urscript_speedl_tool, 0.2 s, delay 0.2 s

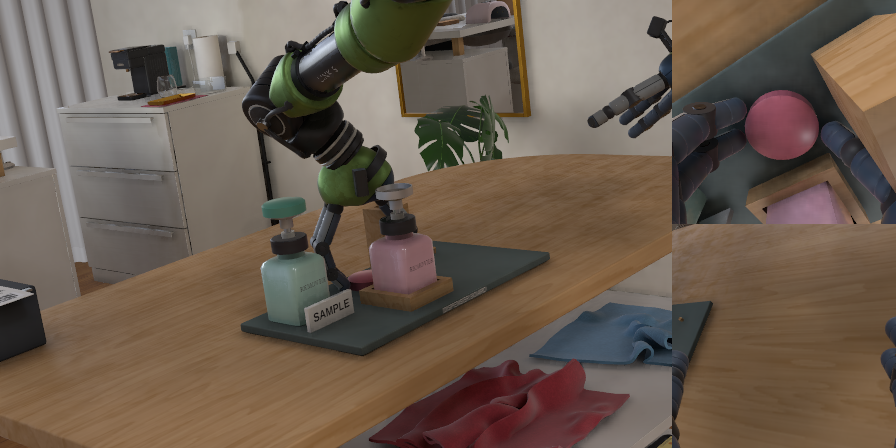R 348 275 1515, -78 55 31, 50 24 83, 126, tips 0 -75 146, 12 74 147, -12 74 147. L -13 378 1301, 0 100 0, 99 0 17, 50, tips 0 34 146, 12 -33 147, -12 -33 147. Base. Camera 407, -3 23 97, 99 14 0

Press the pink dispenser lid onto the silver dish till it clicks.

speedl(in_tool([0.000, 0.000, 0.000, 0.00, 0.00, 0.00]), a=5) # right
rq_move(0) # right
set_thumb([0.000, 0.000, 0.000]) # right
set_index([0.000, 0.000, 0.000]) # right
set_middle([0.000, 0.000, 0.000]) # right
speedl(in_tool([0.000, 0.000, 0.000, 0.00, 0.00, 0.00]), a=5) # left
rq_move(196) # left
set_thumb([0.000, 0.000, 0.000]) # left
set_index([0.000, 0.006, 0.000]) # left
set_middle([0.000, 0.000, 0.000]) # left
set_base([0.000, 0.000, 0.00])
